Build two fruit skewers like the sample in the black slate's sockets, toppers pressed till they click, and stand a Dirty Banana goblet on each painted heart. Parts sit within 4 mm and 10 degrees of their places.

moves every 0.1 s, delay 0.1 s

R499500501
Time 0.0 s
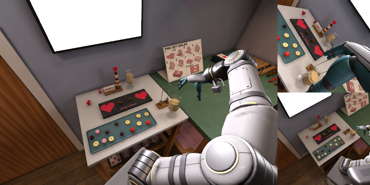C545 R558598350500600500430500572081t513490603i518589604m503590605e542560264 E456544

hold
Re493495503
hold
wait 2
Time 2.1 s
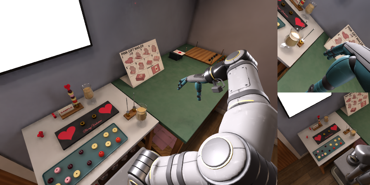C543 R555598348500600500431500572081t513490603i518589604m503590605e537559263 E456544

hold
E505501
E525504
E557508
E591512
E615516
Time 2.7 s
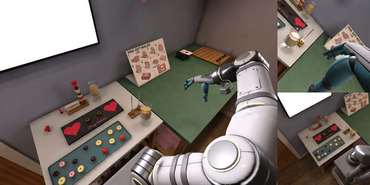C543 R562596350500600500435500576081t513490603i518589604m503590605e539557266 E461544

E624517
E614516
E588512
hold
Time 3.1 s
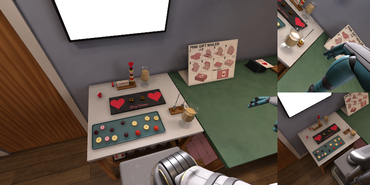C548 R610595309500600500475500597081t513490603i518589604m503590605e553557244 E489548

hold
hold
hold
hold
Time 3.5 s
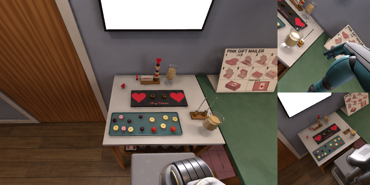C549 R626597280500600500498500600081t513490603i518589604m503590605e556558229 E499550

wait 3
R499497502499500499500
R498490503499501498500
R495482506497501496500e489491512
R492475510496502495500e484487520
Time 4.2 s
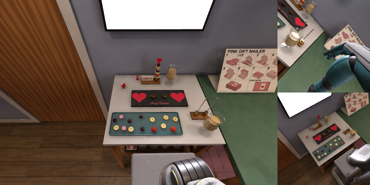C549 R626596280501600500498500600081t513490603i518589604m503590605e555557230 E499550

R489471517493502494500e481484529
R487472524491501494500e481484536
R487477533489501496500e483484545
R488488541488500499500e489486552
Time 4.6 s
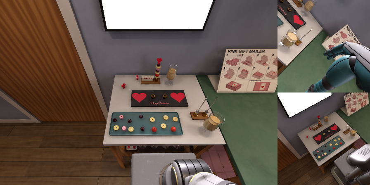C549 R623586284508599493501507600081t513490603i518589604m503590605e549552238 E499550

R491503548487499503500e498490558
R495521551487498508500e509496561
R499538551488498514500e522503560
R503554547490499520500e535509554
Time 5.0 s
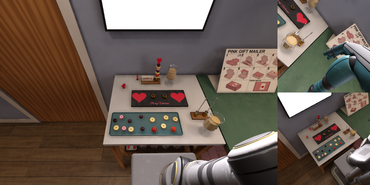C549 R620584296508598480500520598081t513490603i518589604m503590605e547549257 E499550

R505564542494500525500e545516545
R506569534498501528500e552521534
R505569526503502530500e555526522
R503563519507503531500e555528510
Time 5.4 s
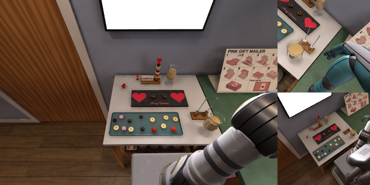C550 R620605313481593468491531595081t513490603i518589604m503590605e561553274 E499550

R502554514511504530500e552530500
R501542510513505527500e546529492
R501531508513506524500e539527487
R501521505513506520500e531523485
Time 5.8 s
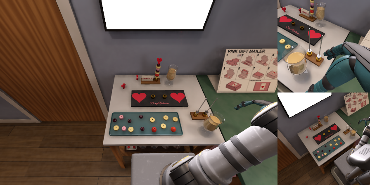C549 R619625319448582478486517598081t513490603i518589604m503590605e579563276 E499550

R502514504511505515500e523518487
R502509502508504509500e515512490
R501504501504502505500
hold
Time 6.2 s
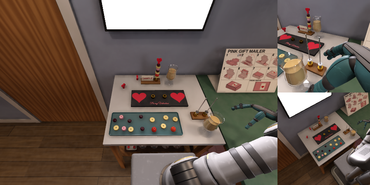C550 R617630324431572493491502600081t513490603i518589604m503590605e586570276 E499550

hold
hold
Rm500498500
Ri498500500m500484499
Ri496500500m500463488
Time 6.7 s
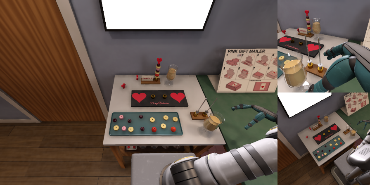C549 R619631321430571493491500600081t513490603i518589604m503588605e589571271 E499550

Ri496500500m501453468
Ri497500500m502463463
Rm502483472
Rm501495487
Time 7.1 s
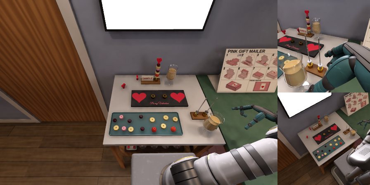C549 R619631321430571493491500600062t513490603i514589604m505539573e589571271 E499550

Rm500498494
Rm500500496
R499501503t500506501i500495501m500500497
R498503506t500511501i500489501
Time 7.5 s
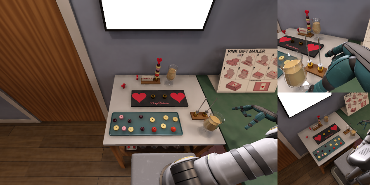C549 R619631321430571493491500600061t513490603i513589604m505537564e589571272 E499550

R496507510t500512501i500488501
R495511514t500513500i500487500
R494514518t500512500i500487500
R492516521t500512500i500487500
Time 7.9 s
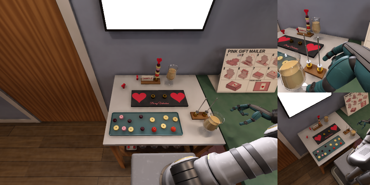C549 R618634324430571493491500600039t513504605i513574605m505537563e590572273 E499550

R492518524t500513500i500488500
R491519525t500511500i500493500
R491519525t500508500i500495500
R492519524t500502500i500496500
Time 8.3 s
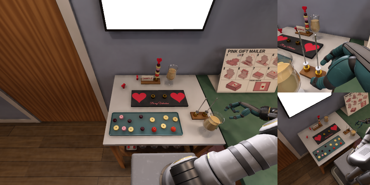C549 R615640332429570493491500600018t513518605i513561605m505537563e591574276 E499550

R492519524t500499500i499500500
R492519525t500505499i500493499m500500499
R491519525t500502500i500499500
R491519524501501500500t500505499i500495499
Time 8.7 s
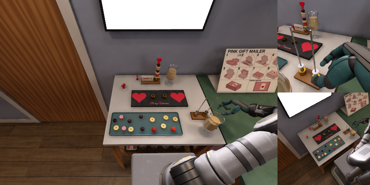C549 R613647340429571493491500600014t513521604i513557605m505536562e592578280 E499550

R493520521t500499500i500502500
R494521517t500499500m500500501
R496521512
R497520508
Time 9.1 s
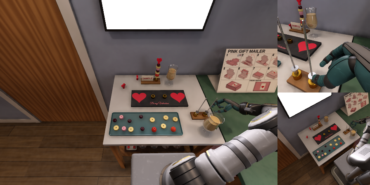C549 R610654347429570494491499600013t513521604i513557605m505536562e594583284 E499550

R499516504
R499511502
R500506501
hold
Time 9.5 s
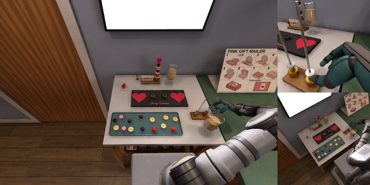C550 R610659349429570494491499600013t513521604i513558605m505536563e595586285 E499550

R500501500
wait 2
R499500500
R495504500499500500500
R491509499
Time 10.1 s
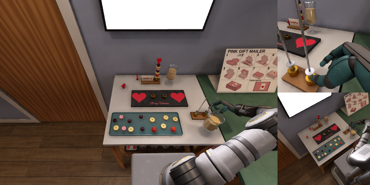C549 R610660349429571494491499600013t513521604i513558605m505536563e595587285 E499550

R487512499
R487513499t500502500i500499500
R489510499t500504500i500497500
R492508500t500504500
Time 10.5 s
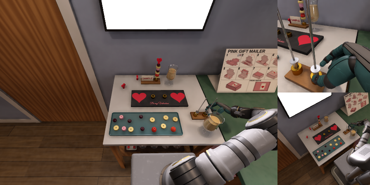C549 R605664348429570494491500600013t513522604i513557605m505536563e595586286 E499550

Rt500504500i500497500
Ri500497500
Rt500502499m500500499
Rt499500500i499500500
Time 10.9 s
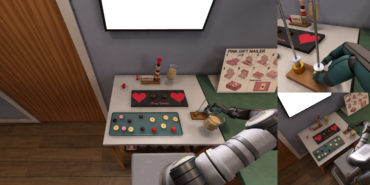C549 R604665348429570494491500600007t513526604i513554605m505536563e595586286 E499550

Rt500503500i500497500
Rt500502501
Rt500503500i500496500m500500501
Rt500504500i500496500
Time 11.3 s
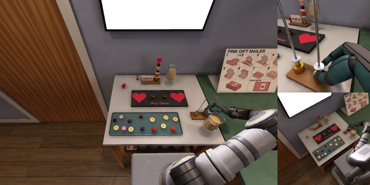C549 R604665348429571494491500600004t513528604i513552605m505536562e595586286 E499550

Rt500499500i500496500
Rt500503499i500497499m500500499
Rt501506498i501496498m500500497
hold
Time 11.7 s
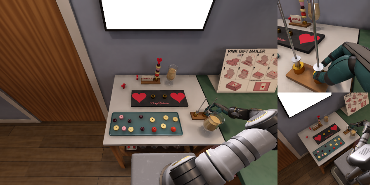C549 R604665348429571494491500600003t513528605i513549605m505537562e595586286 E499550

Rt501507499i501496499m500500497
Rt500506499m500500497
Ri500495499
Rm500500497
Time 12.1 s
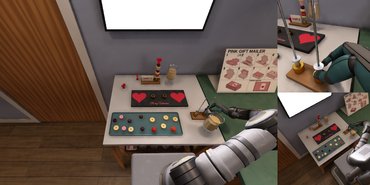C549 R604665348429571494491500600002t513529605i514550605m505537559e595586286 E499550

hold
hold
R499497500
R499494500
R500488500
